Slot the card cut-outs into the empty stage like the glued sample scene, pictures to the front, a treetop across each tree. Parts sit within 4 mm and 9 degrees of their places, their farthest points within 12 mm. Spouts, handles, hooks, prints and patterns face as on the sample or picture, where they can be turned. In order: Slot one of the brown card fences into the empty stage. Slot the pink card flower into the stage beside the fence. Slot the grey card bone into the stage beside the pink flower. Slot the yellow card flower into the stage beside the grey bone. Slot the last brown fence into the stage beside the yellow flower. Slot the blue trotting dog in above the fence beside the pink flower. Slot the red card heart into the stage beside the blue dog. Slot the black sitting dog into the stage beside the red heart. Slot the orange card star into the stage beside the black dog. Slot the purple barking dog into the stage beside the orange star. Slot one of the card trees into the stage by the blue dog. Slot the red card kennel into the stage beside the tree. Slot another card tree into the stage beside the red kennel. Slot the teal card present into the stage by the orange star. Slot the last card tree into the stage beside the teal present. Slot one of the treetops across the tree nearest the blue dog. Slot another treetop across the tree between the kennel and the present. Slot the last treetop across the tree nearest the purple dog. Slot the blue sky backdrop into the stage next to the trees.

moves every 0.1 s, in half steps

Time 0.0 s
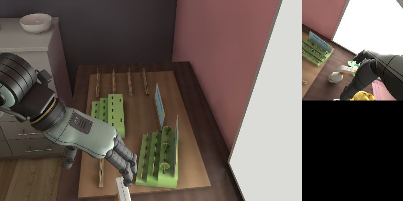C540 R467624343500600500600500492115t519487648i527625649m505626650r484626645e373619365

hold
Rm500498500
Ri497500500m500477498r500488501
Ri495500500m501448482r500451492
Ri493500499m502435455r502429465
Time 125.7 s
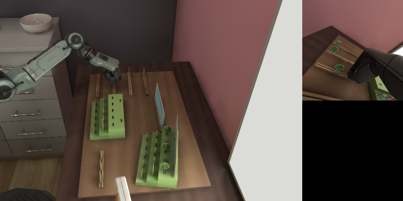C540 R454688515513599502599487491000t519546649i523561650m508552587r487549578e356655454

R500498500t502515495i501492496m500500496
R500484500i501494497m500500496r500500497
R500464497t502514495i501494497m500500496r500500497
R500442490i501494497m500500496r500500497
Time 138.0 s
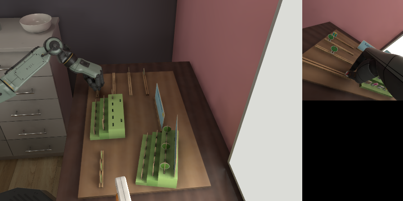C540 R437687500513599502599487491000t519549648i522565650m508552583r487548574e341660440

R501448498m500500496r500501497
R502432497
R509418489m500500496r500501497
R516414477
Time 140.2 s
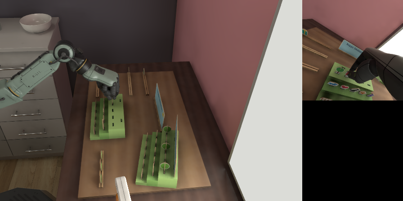C540 R458676469513599502599487492000t519549648i522565650m508554576r487552567e348659437

hold
hold
hold
R500504500
R503506500
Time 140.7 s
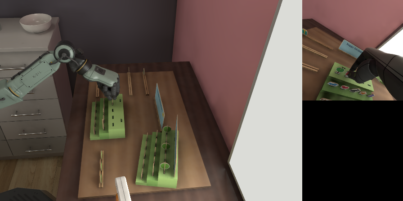C540 R458676469513599502599487492000t519549648i522565650m508554576r487552567e348659437

R503504500
hold
hold
R498508499
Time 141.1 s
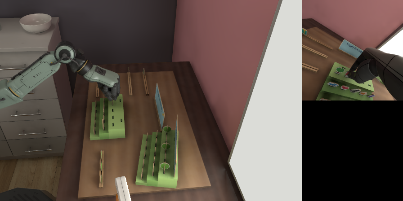C540 R458677469513599502599487492000t519549648i522565650m508554576r487552567e348659437

R497514500
hold
hold
hold
R500502500t501505498i501494498
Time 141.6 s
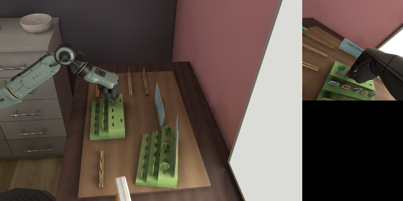C540 R458678469513599502599487492000t519549648i522565650m508554576r487552567e347659437

Rt500499500i500499500
R500502500i500501500
hold
Rt500499500i500501500
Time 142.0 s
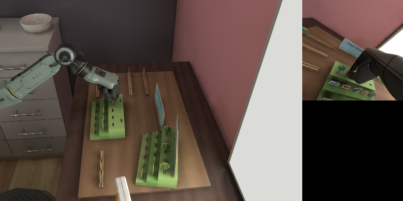C540 R458678469513599502599487492000t519548648i522566650m508554576r487552567e347659437

Ri500501500
R500500500t500495500i499505500m500500501r500500501
R500496500t500494500i499506500m500500502r500498505
R500482500i499505500m500498508r500499506
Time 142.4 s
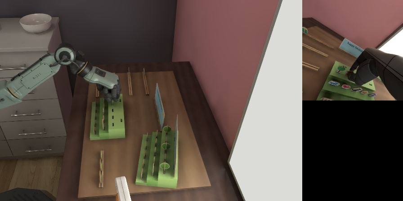C540 R458678469513599502599487492001t519543648i522571650m508554577r487551570e347659437

R500468503m500499505r500499506
R498456522m500499508r500499506
R497450546m500500506r500498505
R493466573m500500506r500498505
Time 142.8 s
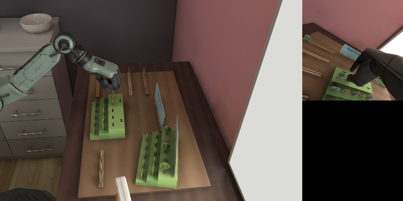C540 R458668476513599502599487492002t519541648i521572650m508552587r487549577e351658440

R491486595
R489498604m500500502
R489498604
R489498601
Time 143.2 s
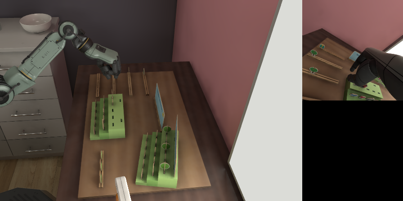C540 R456668499513599501599487492002t519541648i521572650m508552589r487548580e357656449

R489500601
R490508599
R491518595500502500500
R493536573
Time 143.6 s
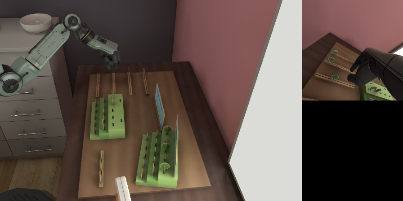C540 R454671520513599501599487491002t519541648i521572650m508552589r487548580e361652460

R496552547
R497548520
R499534504
R500518500
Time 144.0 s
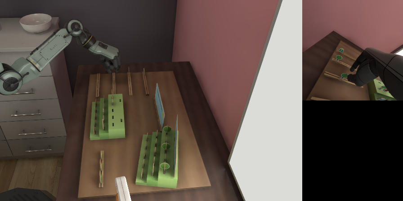C540 R453680524513599501599487491002t519541648i521572650m508552589r487548580e360652462

hold
hold
hold
R501526506t500501500i500499500
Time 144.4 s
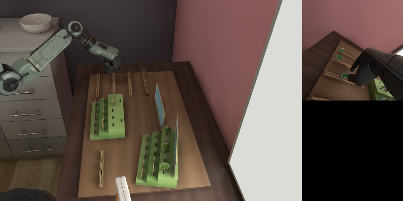C540 R453681525513599501599487491002t519541648i521572650m508552589r487548580e360652461

R502550514t500504500i500496500
R500544513
R501522506t500504500i500495500
Rt500504500i500495500
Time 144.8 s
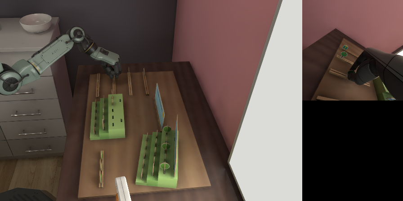C540 R454689527513599501599487491000t519545648i522568650m508552589r487548580e359652462

Ri500495500
Rt500504500i501495500
Rt501500500i500498500
Rt501505498i501494497m500500499r500500499
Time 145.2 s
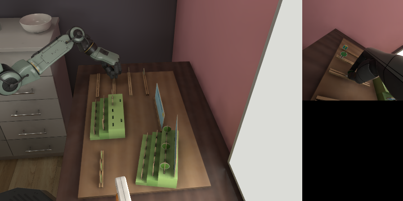C540 R453688527513599501599487491000t519546649i522564651m508552589r487548580e359652461

Rt501509496i502490495m500500496r500500496
Rt501514495i502490495
R500498500m500500496r500500496
R500484500t502513496i502489496m500500496r500500497
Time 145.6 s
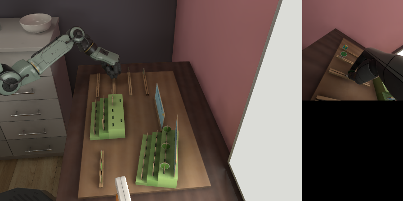C540 R453688526513599501599487491000t519548648i522563650m508552585r487548575e359652461

R500464500i502488496m500500496r500500497
R500440497i502487496m500500496r500500497
R501422493t502511497m500500496r500501497
R503410480
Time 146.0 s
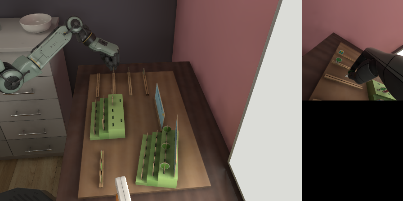C540 R453674525514599502599487491000t519548648i523563650m508552579r487549571e361651463

R504412460m500500497r500501497
R506442431
R508476407500498500500m500501498r500501497
R509496395
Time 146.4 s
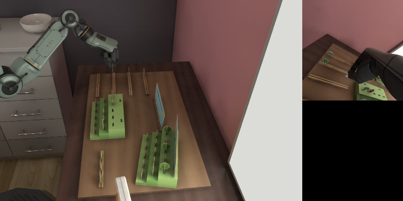C540 R455663509514599502599487492000t519548648i523563650m508553577r487550568e361652458

R510500393
R510502393t503512496m500501499r500501499
R509502395
R509500395
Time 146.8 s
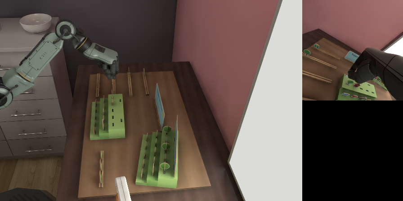C540 R457663485514599502599487492000t519548648i523563650m508554576r487551567e357656446

R509500395
R509504395
R509512402
R507534427
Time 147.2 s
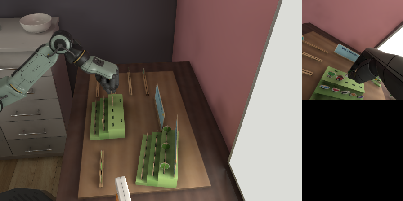C540 R459665463513599502599487492000t519548648i523563650m508554576r487551567e352658438

R503556454
R502552478
R501536496
R500518503
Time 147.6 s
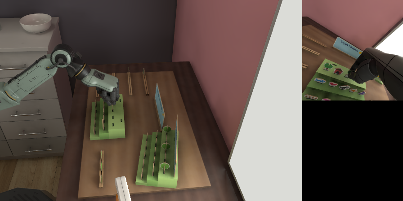C540 R459675459513599502599487492000t519548648i523563650m508554576r487551567e347659435

R499508502
R500500500
hold
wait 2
R501500498500502500500
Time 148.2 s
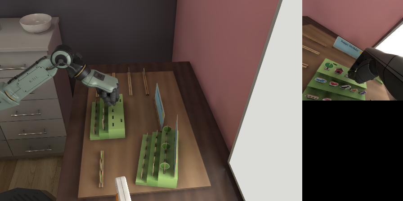C540 R459675459514599502599487491000t519548648i523563650m508554576r487551567e346659435

R501502498
R501502498500502500500
hold
hold
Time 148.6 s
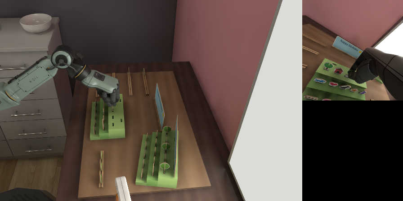C540 R459676459514599501599487490000t519548648i523563650m508554576r487551567e346659435

R502504501
R502508501
R502506501
hold
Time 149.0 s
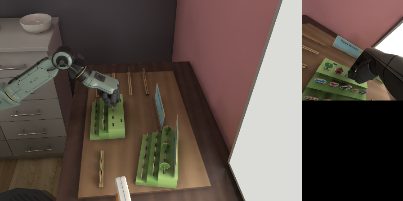C540 R459677459514599501599487490000t519548648i523563650m508554576r487551567e346659435

hold
hold
R498506499
R498512499
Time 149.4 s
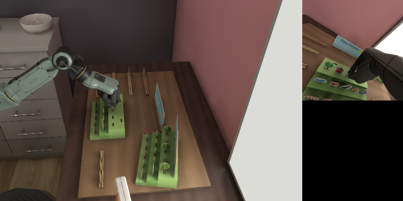C540 R459678459513599501599487490000t519548648i523563650m508554576r487551567e346659435

R500510500
hold
Rt504512496
hold
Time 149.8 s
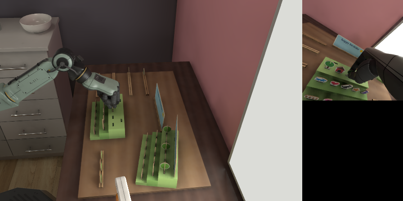C540 R459678459514599501599487490000t520548648i523563650m508554576r487551567e345660435

Rt503509497i501491497
Rt500503499i500497499
R500502500t499500500i500501500
Rt500499500
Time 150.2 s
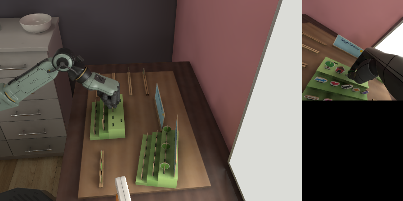C540 R459678459514599501599487490000t519547648i522565651m508554576r487551567e345660435

Rt500499500i500501500
Rt500499500
Rt501497500i500503500
Rt500493500i499507499m500498503r500499504
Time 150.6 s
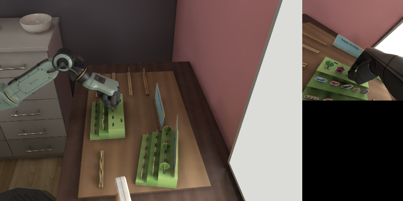C540 R459679459514599501599487490000t519545649i522566650m508554576r487551567e345660435

R500496500i499507499m500499504r500498506
R500482500t500496500i499505500m500499509r500499506
R500466503m500501506r500499507
R507454521t501501500m500500504r500499506
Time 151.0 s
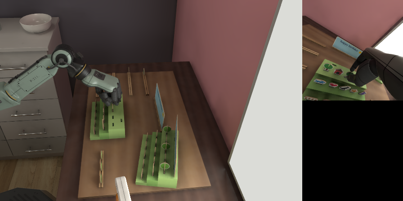C540 R460674459514599501599486490004t519540649i521573650m508553584r487549575e347659435

R516452544i500499500m500500503r500499505
R525468571m500500503r500499503
R532486589
R535496597m499500503r500500501
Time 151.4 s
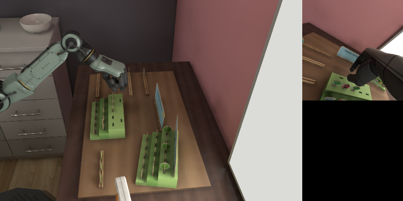C540 R466668476513599501599487490002t520541649i521572650m508553587r487548579e357657442

R535500597
R534500596
R534498596m500500501
R535498597
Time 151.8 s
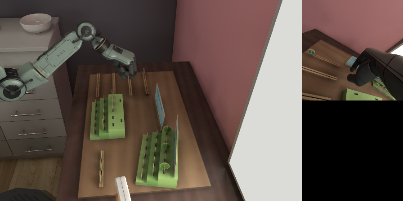C540 R474668497513599501599487490002t520541649i521572650m508553589r487548580e368651453

R535500597
R537500595
R535500594
R534498596501498498500
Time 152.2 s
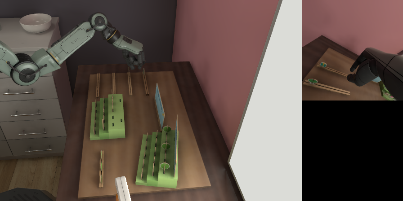C540 R482668519513599501599487490002t520541649i521572650m508553589r487548580e378643465

R534500596
R533512587
R529526576
R521544557
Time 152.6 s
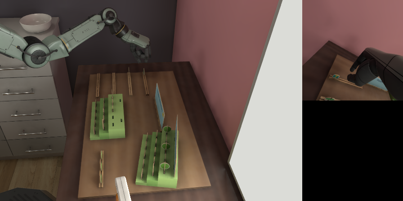C540 R489672537513599501599487491002t520541649i521572650m508553589r487548580e386631478

R514560537
R508558516
R502542504
R501524498
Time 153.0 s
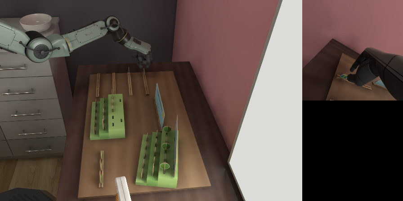C540 R490682541513599501599487491002t520541649i521572650m508553589r487548580e388627481

hold
hold
hold
R498516509i500499500
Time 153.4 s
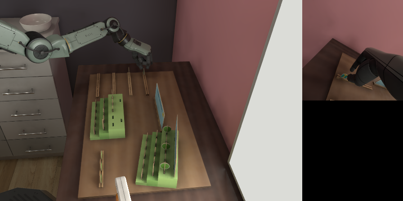C540 R490683541514599502599486491002t520541649i521572650m508553589r487548580e388628481

R498530516t500504500i501496500
R500528513i501495500
R501518506t500504500i501495500
Rt500504500i500495500
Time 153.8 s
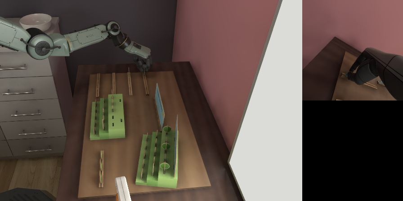C540 R490689543514599501599487491000t520545649i522567650m508553589r487548580e389625483

R500500497t499504500i500495500
Rt499504500
Rt500501499
Rt501506498i501493497m500500498r500500498
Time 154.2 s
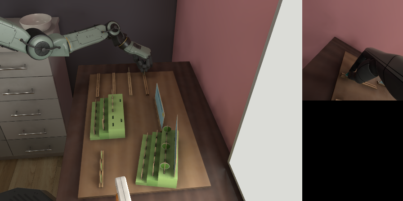C540 R490688543514599502599486491000t519546649i522564651m508553589r487548580e389625483

R500498500t502511496i502488495m500500496r500500496
R500486500t501513496i502488495
R500468500m500500496r500500496
R498444499m500500496r500500497
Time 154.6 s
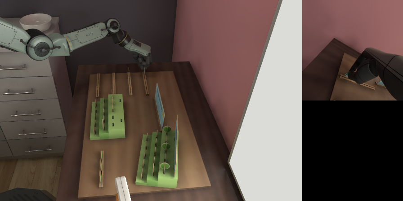C540 R490683543514599502599486491000t519548648i522563650m508553584r487549575e389626483

R498424493t502512496i502488496r500500497
R494412482m500500496r500501497
R490412467
R482440442m500500496r500501497
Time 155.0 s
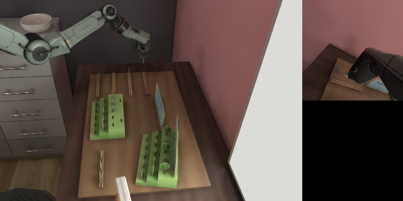C540 R488665537514599502599486491000t520548648i522563650m508553580r487549572e387629480

R475472419
R470492405m501500497r500501497
R471498401m500501497
R470502400
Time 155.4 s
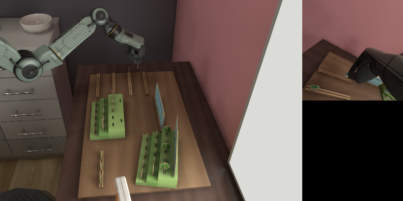C540 R482663517514599502599486491000t520548648i522563650m508554576r487550568e380640468

R470502400499500502500m500501499r500501499
R470502400
R470502400
R470502400499500502500
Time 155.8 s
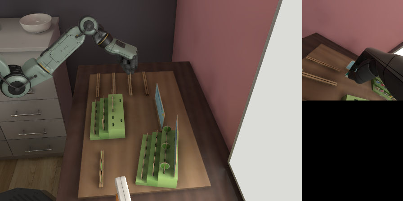C540 R475663495514599502599486491000t520548648i522563650m508554576r487551568e372649455

R470502400
R471502401
R470502400
R470502400499500502500
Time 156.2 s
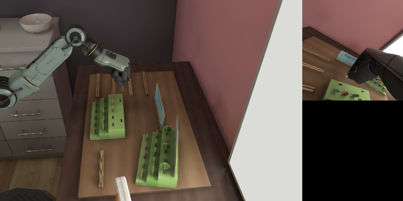C540 R468663473514599502599486491000t520548648i522563650m508554576r487551568e363655444

R470502402
R472506404
R472512406
R477534429
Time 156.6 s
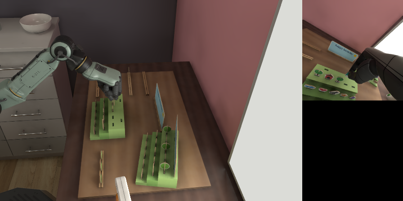C540 R461665452514599502599487492000t520548648i522563650m508554576r487551568e353658436

R485554458
R495552481
R501538496
R500520500
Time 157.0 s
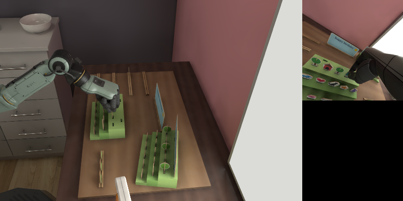C540 R460675448513599502599487491000t520548648i522563650m508554576r487551568e346659433

hold
hold
hold
R502502501500496500500
R503502500500494500500
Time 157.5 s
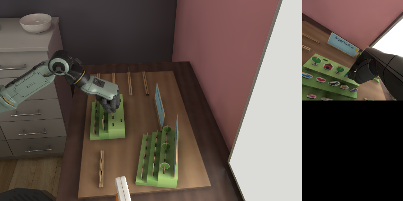C540 R460675448513599502599487493000t520548648i522563650m508554576r487551568e346660433

R503500500500496500500
hold
R500500500
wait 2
R501504498
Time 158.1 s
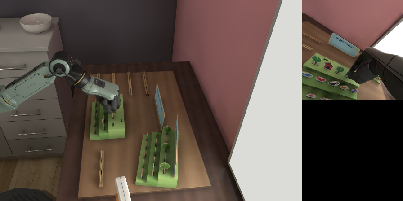C540 R460676448513599502599487494000t520548648i522563650m508554576r487551568e346659433

R504508498
hold
hold
hold
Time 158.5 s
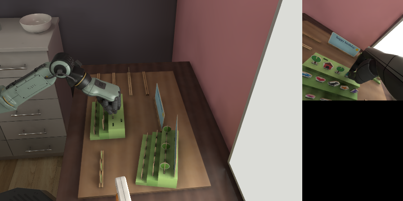C540 R461677448513599502599487494000t520548648i522563650m508554576r487551568e346659433

R499506502
R497512500
R498510499
R500504500t503512496
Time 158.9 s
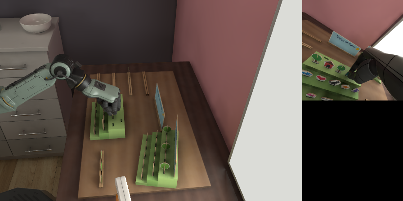C540 R461678448513599502599487494000t520548648i522563650m508554576r487551568e345660433

hold
hold
R500502500t502509497i501491497
Rt501503499i501497499
